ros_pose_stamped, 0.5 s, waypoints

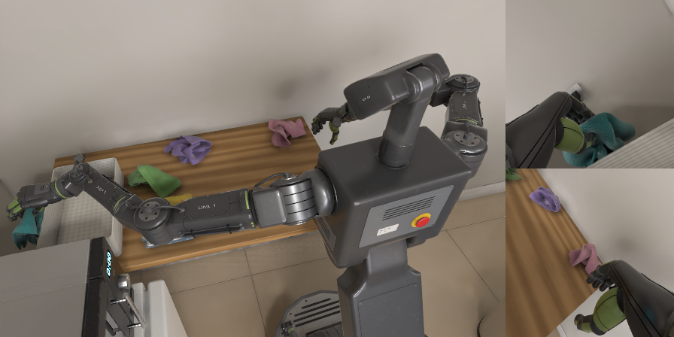R 448 -68 1019, 8 3 -100, 90 43 8, 57, tips 15 11 124, 21 83 126, 4 83 126, -12 83 122, -28 85 109. L 386 891 1049, 3 55 -83, -5 -83 -56, 7, tips 9 -37 124, 22 -57 126, 4 -60 127, -12 -78 122, -27 -83 109. Base. Camera -444 442 1863, 68 -19 -71, -29 -95 -3
right_pose: {position: {x: 0.4475, y: -0.0677, z: 1.0188}, orientation: {x: 0.533, y: 0.845, z: 0.033, w: 0.024}}
right_gripper: {position: 0.0570}
right_thumb: {thumb_x: 0.0149, thumb_y: 0.0108, thumb_z: 0.1244}
right_index: {index_x: 0.0214, index_y: 0.0831, index_z: 0.1256}
right_middle: {middle_x: 0.0042, middle_y: 0.0825, middle_z: 0.1258}
right_ring: {ring_x: -0.0123, ring_y: 0.0830, ring_z: 0.1218}
right_little: {little_x: -0.0279, little_y: 0.0854, little_z: 0.1090}
left_pose: {position: {x: 0.3860, y: 0.8914, z: 1.0491}, orientation: {x: -0.957, y: 0.026, z: -0.008, w: 0.290}}
left_gripper: {position: 0.0066}
left_thumb: {thumb_x: 0.0087, thumb_y: -0.0368, thumb_z: 0.1237}
left_index: {index_x: 0.0217, index_y: -0.0569, index_z: 0.1256}
left_middle: {middle_x: 0.0043, middle_y: -0.0599, middle_z: 0.1274}
left_ring: {ring_x: -0.0125, ring_y: -0.0778, ring_z: 0.1215}
left_little: {little_x: -0.0271, little_y: -0.0832, little_z: 0.1089}
base: {forward: 0.0000, left: 0.0000, turn_left: 0.000}

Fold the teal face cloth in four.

right_pose: {position: {x: 0.4475, y: -0.0684, z: 1.0186}, orientation: {x: 0.533, y: 0.845, z: 0.033, w: 0.024}}
right_gripper: {position: 0.0578}
right_thumb: {thumb_x: 0.0145, thumb_y: 0.0101, thumb_z: 0.1246}
right_index: {index_x: 0.0213, index_y: 0.0831, index_z: 0.1256}
right_middle: {middle_x: 0.0040, middle_y: 0.0830, middle_z: 0.1260}
right_ring: {ring_x: -0.0130, ring_y: 0.0832, ring_z: 0.1219}
right_little: {little_x: -0.0277, little_y: 0.0852, little_z: 0.1087}
left_pose: {position: {x: 0.3836, y: 0.8537, z: 1.0406}, orientation: {x: -0.960, y: 0.026, z: -0.007, w: 0.280}}
left_gripper: {position: 0.0001}
left_thumb: {thumb_x: 0.0173, thumb_y: -0.0569, thumb_z: 0.1164}
left_index: {index_x: 0.0204, index_y: -0.0457, index_z: 0.1213}
left_middle: {middle_x: 0.0045, middle_y: -0.0489, middle_z: 0.1223}
left_ring: {ring_x: -0.0124, ring_y: -0.0774, ring_z: 0.1216}
left_little: {little_x: -0.0270, little_y: -0.0833, little_z: 0.1089}
base: {forward: -0.0004, left: 0.0001, turn_left: 0.000}
